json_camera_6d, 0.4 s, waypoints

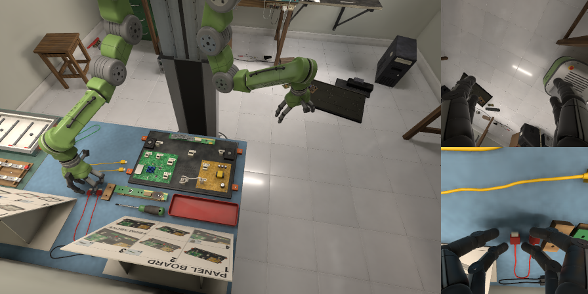R -535 166 847, -1 74 67, 100 1 1, 44, tips 18 -30 130, 18 30 131, -18 19 146, -18 -19 147. L 330 -154 925, 22 41 88, -95 31 9, 126, tips 18 74 147, 18 -74 147, -18 -74 147, -18 74 147. Base. Camera 825, 1 -55 -83
{"right": {"position": [-0.535, 0.166, 0.847], "rotation": [0.002, -0.669, 0.743, 1.000, 0.008, 0.005], "gripper": 0.044, "thumb": [0.018, -0.030, 0.130], "index": [0.018, 0.030, 0.131], "middle": [-0.018, 0.019, 0.146], "ring": [-0.018, -0.019, 0.147]}, "left": {"position": [0.330, -0.154, 0.925], "rotation": [0.234, 0.857, -0.459, -0.948, 0.306, 0.088], "gripper": 0.126, "thumb": [0.018, 0.074, 0.147], "index": [0.018, -0.074, 0.147], "middle": [-0.018, -0.074, 0.147], "ring": [-0.018, 0.074, 0.147]}, "base": [0.000, 0.000, 0.000]}

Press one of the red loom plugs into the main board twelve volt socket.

{"right": {"position": [-0.535, 0.172, 0.855], "rotation": [0.002, -0.667, 0.745, 1.000, 0.009, 0.006], "gripper": 0.044, "thumb": [0.018, -0.030, 0.130], "index": [0.018, 0.030, 0.130], "middle": [-0.018, 0.020, 0.147], "ring": [-0.018, -0.020, 0.147]}, "left": {"position": [0.330, -0.154, 0.925], "rotation": [0.234, 0.857, -0.459, -0.948, 0.305, 0.087], "gripper": 0.126, "thumb": [0.018, 0.074, 0.147], "index": [0.018, -0.074, 0.147], "middle": [-0.018, -0.074, 0.147], "ring": [-0.018, 0.074, 0.147]}, "base": [0.000, 0.000, 0.000]}
